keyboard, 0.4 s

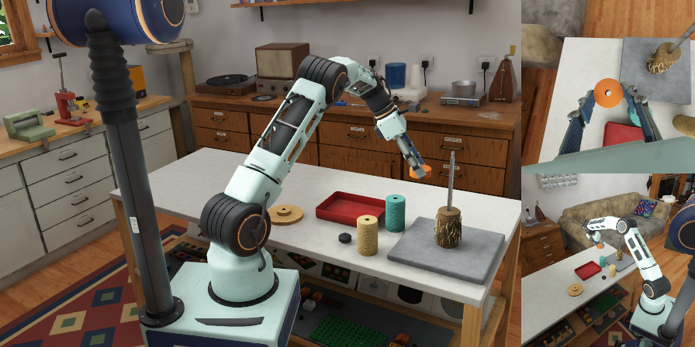R 409 550 1281, 48 86 -15, -28 -1 -96, 57. Base. Camera 726, -4 38 92, 100 9 0

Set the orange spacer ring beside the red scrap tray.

> a5 f84 w43 q1 x8
